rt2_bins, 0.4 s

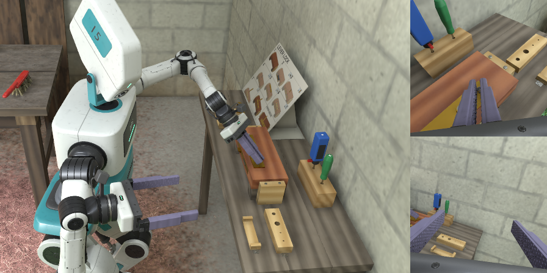R 352 -388 1181, 91 41 -7, 41 -91 6, 128. L 589 88 949, 67 -32 -66, -43 -90 0, 8. Base. Camera 399 -1190 1944, -1 81 -58, 100 6 7

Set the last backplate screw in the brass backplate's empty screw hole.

0 128 128 128 128 128 128 0 128 128 129 128 129 128 215 128 128 128
